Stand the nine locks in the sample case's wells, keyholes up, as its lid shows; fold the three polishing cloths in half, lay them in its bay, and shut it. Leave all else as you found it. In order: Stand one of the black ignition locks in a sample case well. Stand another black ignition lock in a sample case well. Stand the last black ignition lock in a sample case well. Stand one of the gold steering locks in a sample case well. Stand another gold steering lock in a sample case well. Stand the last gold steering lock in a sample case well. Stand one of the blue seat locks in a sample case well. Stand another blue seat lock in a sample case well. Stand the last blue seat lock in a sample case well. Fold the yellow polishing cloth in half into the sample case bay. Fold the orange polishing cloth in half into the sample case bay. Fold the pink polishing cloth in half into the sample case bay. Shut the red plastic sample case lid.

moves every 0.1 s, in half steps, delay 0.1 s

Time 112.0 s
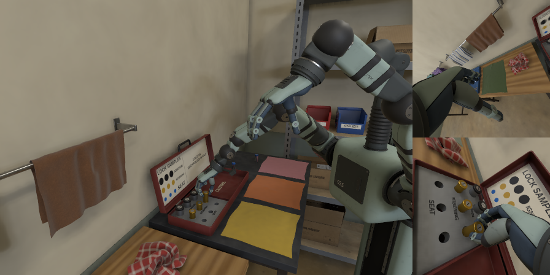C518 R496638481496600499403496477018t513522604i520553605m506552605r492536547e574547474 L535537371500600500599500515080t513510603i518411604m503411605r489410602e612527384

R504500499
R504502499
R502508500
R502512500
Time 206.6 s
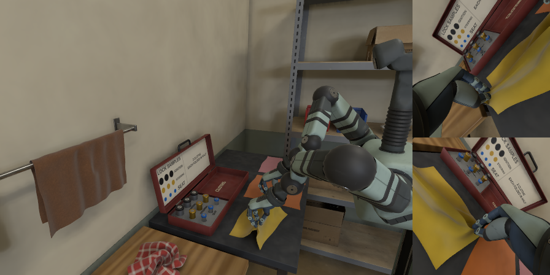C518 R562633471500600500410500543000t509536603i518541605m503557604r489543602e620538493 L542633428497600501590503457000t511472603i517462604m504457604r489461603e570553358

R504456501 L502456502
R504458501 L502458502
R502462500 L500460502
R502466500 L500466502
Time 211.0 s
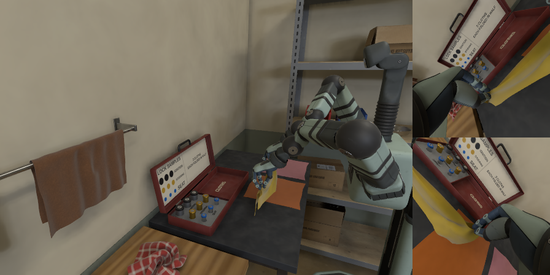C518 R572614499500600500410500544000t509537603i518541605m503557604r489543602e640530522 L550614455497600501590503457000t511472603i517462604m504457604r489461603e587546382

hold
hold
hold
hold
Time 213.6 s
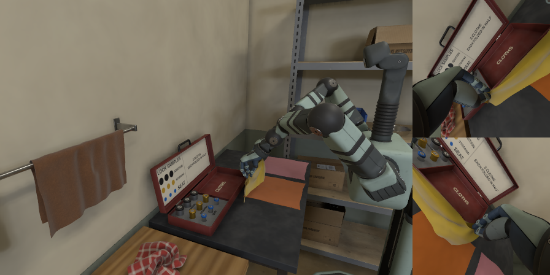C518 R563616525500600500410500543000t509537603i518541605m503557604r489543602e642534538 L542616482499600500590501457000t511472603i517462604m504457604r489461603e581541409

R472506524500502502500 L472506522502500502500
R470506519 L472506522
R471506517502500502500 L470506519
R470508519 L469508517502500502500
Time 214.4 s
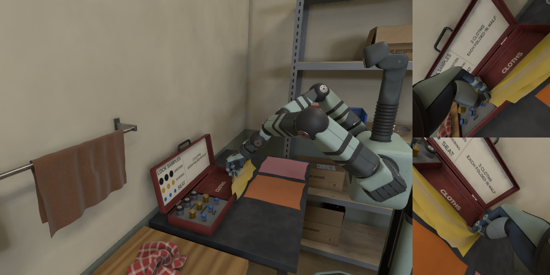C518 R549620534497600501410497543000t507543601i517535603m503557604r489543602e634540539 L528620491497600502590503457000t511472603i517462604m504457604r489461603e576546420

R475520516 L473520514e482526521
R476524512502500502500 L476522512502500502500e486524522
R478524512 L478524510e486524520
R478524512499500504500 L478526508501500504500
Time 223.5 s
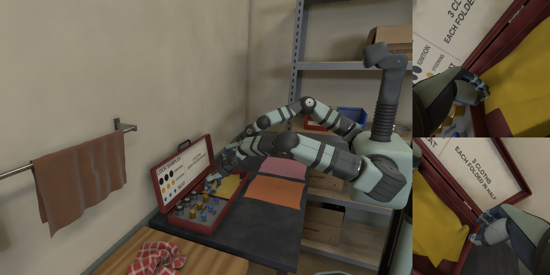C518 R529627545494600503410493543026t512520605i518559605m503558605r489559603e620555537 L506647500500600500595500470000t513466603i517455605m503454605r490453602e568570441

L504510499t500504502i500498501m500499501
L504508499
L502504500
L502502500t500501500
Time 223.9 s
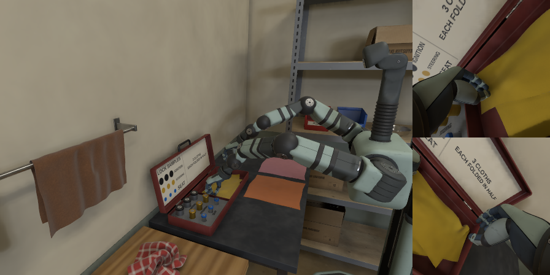C518 R529627545494600503410493543026t512520605i518559605m503558605r489559603e620555537 L507650500500600500596500470001t513467604i517453605m503453605r490453602e567571442

hold
L502500498
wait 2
L504500499
L506502499
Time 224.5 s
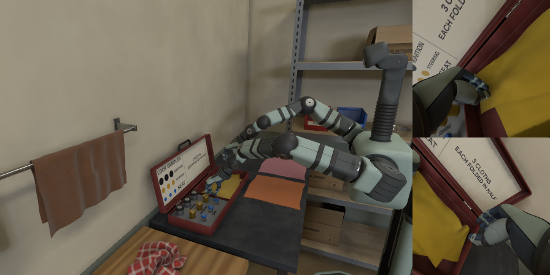C518 R529627545494600503410493543026t512520605i518559605m503558605r489559603e620555537 L506650500500600500596500470001t513468604i517454605m503454605r490453602e567571442

L508502499t500501501
L510502500500498500500i501500500
L514502498500496500500
L516502499500496500500
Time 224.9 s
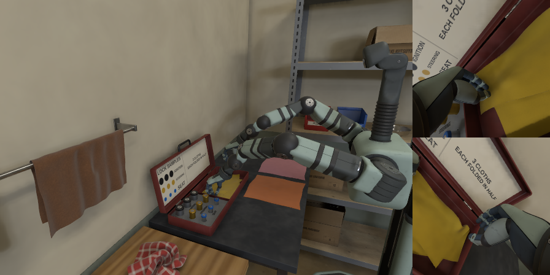C518 R529627544494600503410493543026t512520605i518559605m503558605r489559603e620555537 L507650500499600500596501472001t513467604i518453605m503453605r490453602e567571442

L514502498500496500500
L514502498500494500500t500503501
L516502499i499500500
L514502498498496498500
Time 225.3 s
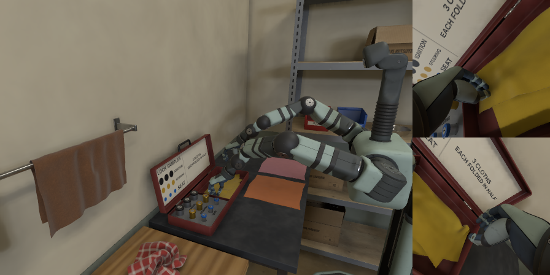C518 R529627544494600503410493543026t512520605i518559605m503558605r489559603e620555537 L510650500499600500597501475001t513467605i518453605m503453605r490453602e568570442

L514502498498496498500i499501500
L514502498500496500500t500504500
L513502498500496500500
hold
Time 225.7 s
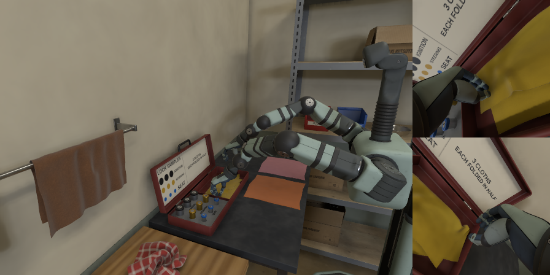C518 R529627545494600503410493543026t512520605i518559605m503558605r489559603e620555537 L512650500500600500598500478001t513467604i517453606m503453605r490453602e568569442

Li500501499
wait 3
Lt500501501i501500500
R502500498t500504500i500497500m500496500r500495500 Lt500498500i500501500m500501500r500503500
R503504496t500505500i500495500m500495500r500494500 Lt501493498i500503499m500503499r500506500
R503510494500498500500t500505500i500495500m500494500r500494500 Lt501489496i499505498m500504498
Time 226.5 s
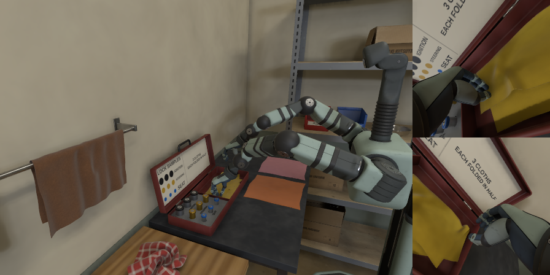C518 R529627545493600503410493543025t512520605i518558605m503558605r489558603e620555537 L513650500500600500598500479002t513469605i518454605m503453605r490453602e568569442

R505518493500496502500t500505500i500495500m500494500r500494499 Lt501492497i500503499m500503499r500504500
R506524491502496502500t500505500i500495500m500494500r500494500 Lt500498499i500501500m500501500
R504528487502496502500t500505500i500495500m500494500r500495500
R505532485502496502500t500505500i500495500r500497500 Lt501500500
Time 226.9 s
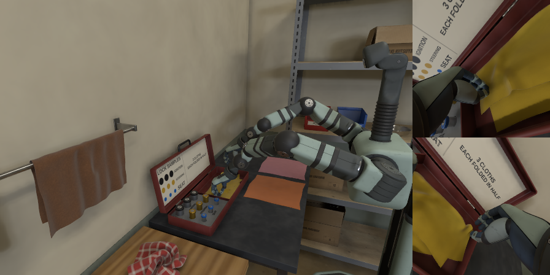C518 R529631543493600503409492541012t513527605i518552605m503550606r489550602e620556538 L513650500500600500598500479000t512463603i517456604m503457604r490459602e568569442

R507536485501496504500t500503499i500498499m500498499 Lt501500500i500499500m500499500
R507534485501494504500t501510497i500494498m501497498 Lt501501500
R506530487t500501500i500499500m501500500 Lt500502501
R504526489500496502500t500506498i500496499m500498499 Lt500501501
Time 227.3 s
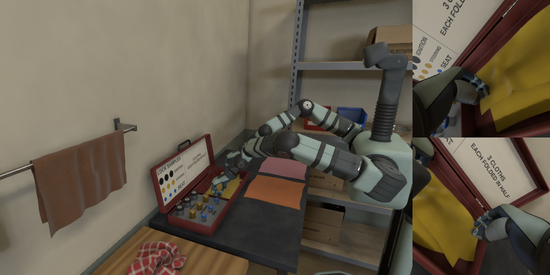C518 R530639540490599504408489537002t513532604i518547605m503546605r489547602e618559538 L513650500500600500598500479000t512465603i517456604m503456604r490459602e568569442

R504526489500496502500t501511496i499494498m500497499 Lt501497499i500502500m500501500
R505524493502496502500t500498501i500501501m500501501 Lt501496499
R503520494m500502501 Lt501498499i500501500
R502518498t500495502 Lt501500500
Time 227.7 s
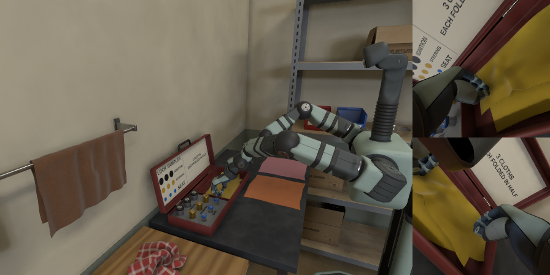C518 R530645538489599504407488535000t513537603i517546605m504544604r489547602e617562539 L513650500500600500598500479000t512464603i518456605m503456604r490459602e568569442

R502516498 Lm500499500r500501500
R502512498 Lt500501500i500499500
R502508500 Lt500501501
R502506500
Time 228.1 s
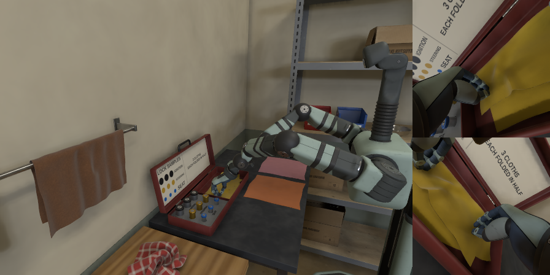C518 R530649537489599504407488534002t513533605i518547606m503546605r489547602e616564538 L513650500500600500598500479000t512465603i518456605m503456604r490460602e568569442

R502504500
hold
R500500498
hold
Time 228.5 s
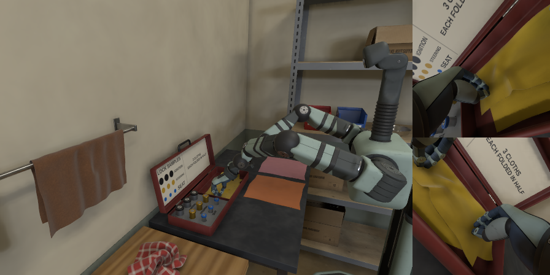C518 R530650537488599504407488534002t513532605i518547606m503546605r489547602e616564539 L513650500500600500598500479000t512465604i518455605m503456604r490460602e568569442

Lt500502500
R502498500 Lm500500501
R502500500
R502502500
Li500499501
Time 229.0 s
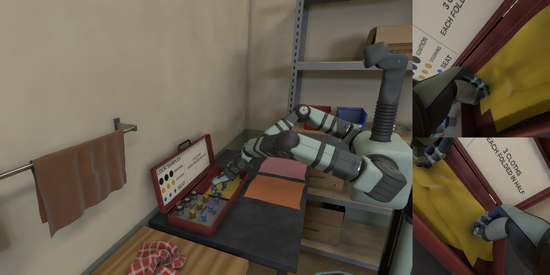C518 R530650537489599504407488534002t513532605i518547606m503546605r489547602e616565538 L513650500500600500598500479000t512465603i518455604m503456605r490460602e568569442

hold
hold
R502500502 L504502501
R501500504500498500500t500499500 L506502501500500498500
R501498506500496500500 L510502502499500496500
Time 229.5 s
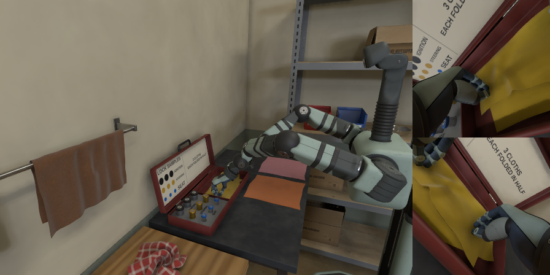C518 R530650538488599504407488534002t513532605i518547606m503546605r489547602e616565539 L513650500500600500598500479000t512466604i517455605m503456605r490460602e568569442

R498498510500496500500 L512502502499502496500
R496498511500496502500 L513502504499502494500t500501501
R498500512500494502500 L515502505499502494500
R498500512500494502500 L515502505497502493500
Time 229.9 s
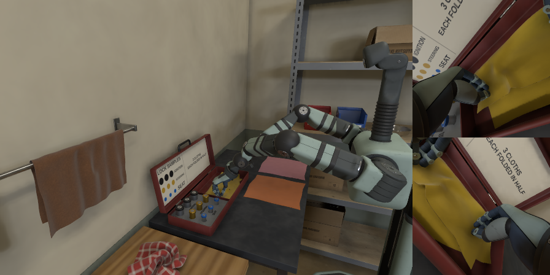C518 R529650540488599504406487531003t513531605i518547606m503546605r489547602e616565540 L515650500503600499597496478000t512467604i517454606m503455605r490460602e569569442

R498498512500494500500 L515502505497502493500i500501500
R498498512500494500500t499501500 L515502505499502494500t501499500m500501500r500501500
R498500512500494502500 L516502503499502494500
R498500512500494502500 L514502502499502494500i500502500
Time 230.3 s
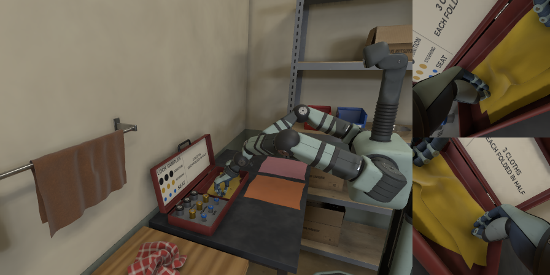C518 R528650542487599503404487526002t513532605i518547606m503546605r489547602e617566542 L517650501508600498597492477000t512467604i517454606m503456605r490460602e569569443

R498498512502494500500 L514502502497502493500
R498498512500494500500 L516502503497500491500t500501500i500500499m500498500r500493500
R498500510500494500500 L514502502499500494500t500502500i500499499m500497500r500492500
R498500510500496502500 L512502502499502496500i500498499r500494500
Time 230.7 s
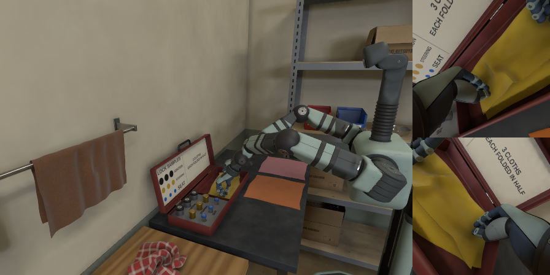C518 R528650545487599503403487522002t512532605i518547606m503546605r489547602e617567544 L520650502513599497596487476000t513466604i517455605m503456605r490458602e569568444

R499498508t500499500 L510502502499502496500m500497500r500496500
R499498504500498500500 L508502501i501498500
Lr500499500
R502498500 L506500501
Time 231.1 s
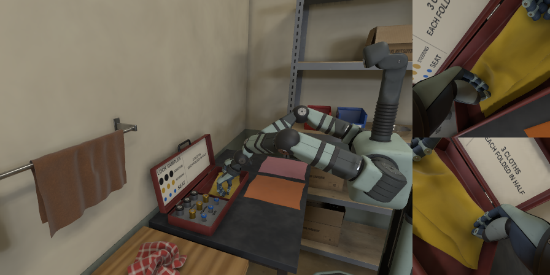C518 R527650546487599503403486520002t512532605i518547606m503546605r489547602e618567545 L521650502514599496596485476002t513468604i518453605m503454605r490453602e570569445

hold
Lm500499501
Li500500501
R502496500t500497500i500503500m500504500r500503500 Lt500505500i500495501m500494501r500496500
R502492500t500493500i500506500m500507500r500507500 L504494501t500508500i499490501m501489501r500492500
R502482498500502500500t500490500i500510500m500510500r500508500 L502486500500502500500t500511500i499485500m501484500r500492500
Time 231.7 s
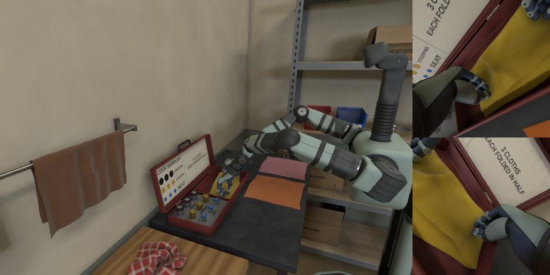C518 R527650547487599503403486520003t512531605i518547606m503547605r489548602e618567545 L521650502514599496596485476003t513469604i518453605m503453605r490452602e570568445

R502472498500504498500t500489500i500511500m500511500r500511500 L500478500502504502500t500512500i499483499m501482499r500491500
R503462496499506496500t500488500i500512500m500512500r500512500 L500470498501504504500t500512500i500489499m500488499r500490500
R505450497499508496500t500488500i500512500m500512500r500512500 L502460498501504504500t500512500i500491500m499492500r500489500
R513444496499510496500t500488500i500512500m500512500r500511500 L504452499503506507500t500512500i501492501m499494501r500488500
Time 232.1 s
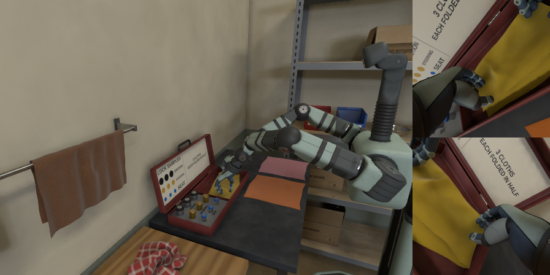C518 R527645547488599503403488523027t512520605i518559606m503559605r489560602e619564544 L521646503513599496595486473034t513481604i517435605m504434605r490441602e570566444

R527440497499510496500t500488500i500511500m500511500r500511500 L508446499503508507500t500512500i500491501m499492501r500487500
R545450496499512494500t500488500i500511500m500511500r500512500e528460505 L521446497503508507500t500512500i500490500m500490500r500486500e506472477
R564466495499512494500t500488500i500511500m500511500r500512500 L541452495503510509500t500512500i500489500m500489500r500487500e505470470
R574480495499510496500t501488500i500511500m500512500r500511500 L558466494503510507500t500512500i500491500m500489500r500487500
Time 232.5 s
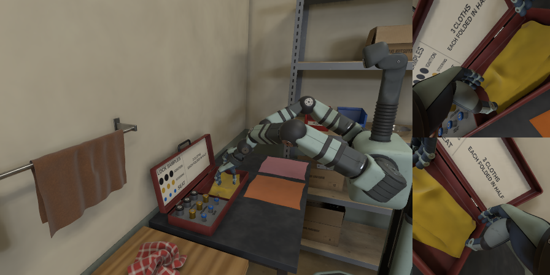C518 R533633546492600502405492531055t512506605i518573606m503573605r489574602e624555543 L523635503508600497594492468057t513495605i517425606m503425606r490426602e572559439

R576488495499508496500t501488499i500509499m500512500r500509500 L566480493503508505500t500512499i500492500m500489500r500488500
R578492495499508496500t501491498i500508498m500509500r500509500 L570490492501506504500i500493499
R578494495499508496500 L568492492501506504500
R578494495499508496500 L570494492501508504500
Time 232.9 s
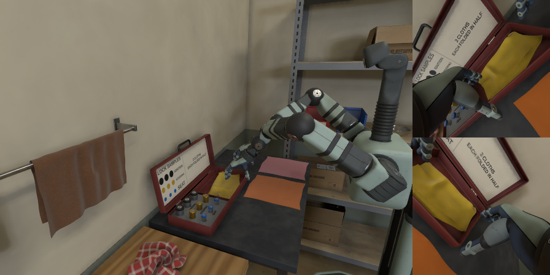C518 R549630545495600502407495537081t513492604i518585606m503588605r489586603e633546547 L536630501503600499592497462080t513509604i518413605m503412606r490411602e574552433

R578496493499508494500 L571498488501508504500m500499500
R579500491499506496500 L569502486
R577506487 L567506485
R577510487 L566512483500500500500
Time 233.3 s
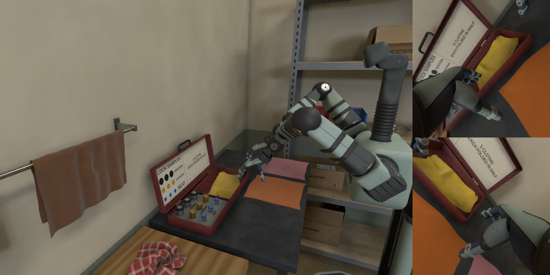C518 R567629543498600501410498542081t513489603i518585605m503589605r489590602e643540549 L552629499500600500591500457080t512511603i518411604m503411606r490410602e577547430

R576514485500500498500 L566516483e506496511
R572518482 L562522482e503502517
R568522481 L551530485500500500500
R557530486 L539536486
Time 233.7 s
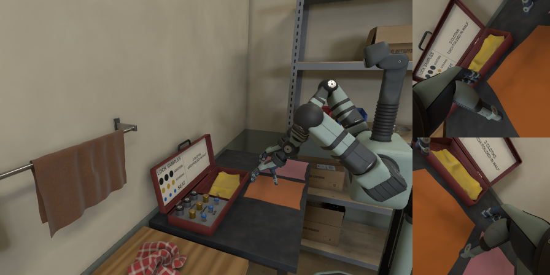C518 R583632540498600501410498543081t513489603i518586605m503589605r489590602e650536551 L566633495499600500590501457080t513511603i518411604m503410606r490410602e579545433

R542538489e486514510 L526538490
R526540492498500498500 L515536494
R513536494 L509530497
R509528497 L505522497
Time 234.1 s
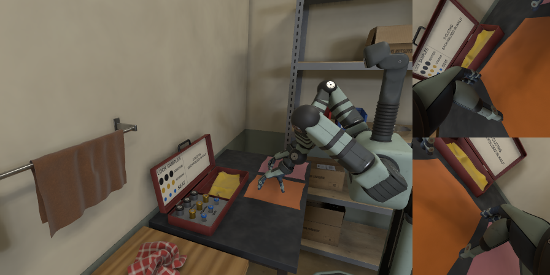C518 R593640537499600500410499543081t513489603i518586605m503589605r489590602e649538553 L572641493499600500591501458080t513511603i518411604m503410606r490410602e579548439

R504518499 L503514496
R503510496 L502508498
hold
hold
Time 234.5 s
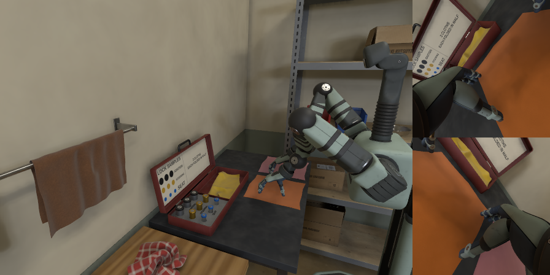C518 R594645537499600500410499543081t513489603i518586605m503589605r489590602e645541553 L572645493499600500591501458080t513511603i518411604m503410606r490410602e578550441

hold
R500498500
hold
L500498498
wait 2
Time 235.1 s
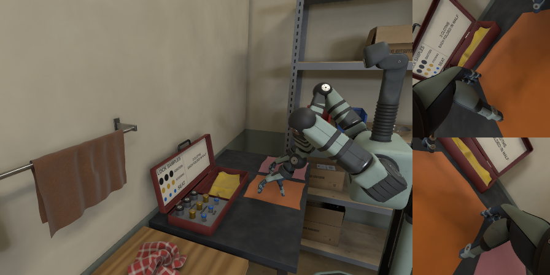C518 R594645537499600500410499543081t513489603i518586605m503589605r489590602e645541553 L572645493499600500591501458080t513511603i518411604m503410606r490410602e578550441

hold
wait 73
R500502498 L500502498
R500504498 L500506498
R503508496 L502510498
